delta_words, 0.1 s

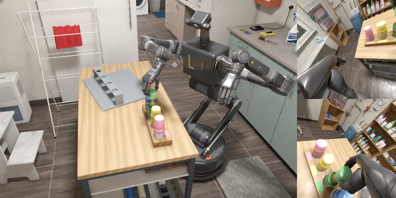R 6 740 1180, 0 100 0, -73 0 -68, 44, tips 15 17 124, 23 76 125, 6 76 125, -10 42 56, -22 41 51. L 382 717 1076, 0 100 0, 59 0 81, 96, tips 15 12 123, 21 -106 124, 4 -106 125, -13 -107 122, -28 -104 102. Base. Camera 950, -1 55 83, 100 2 0

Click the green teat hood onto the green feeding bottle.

R right 2 down 4 near 2 ccw 1 close 15t504549480i498473493m500475491r500501499l501499501 L left 1 B500500500
